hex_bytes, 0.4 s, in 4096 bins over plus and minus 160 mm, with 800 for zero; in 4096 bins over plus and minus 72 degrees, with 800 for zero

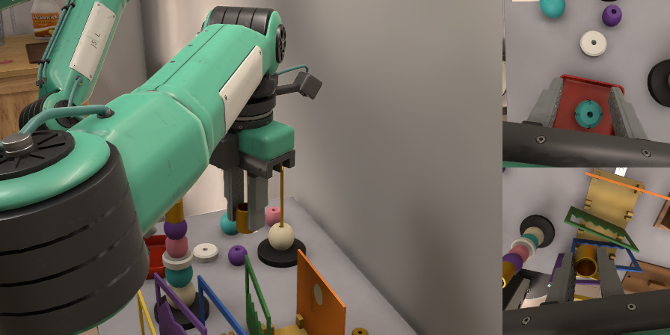R -13 392 677, -1 100 -1, 72 0 -70, 23. L -169 515 880, 57 82 7, 11 1 -99, 51. Camera 590, -1 44 90, 100 2 0

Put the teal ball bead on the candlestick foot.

8047FD801800800800FEDB915B8AB5800800800887
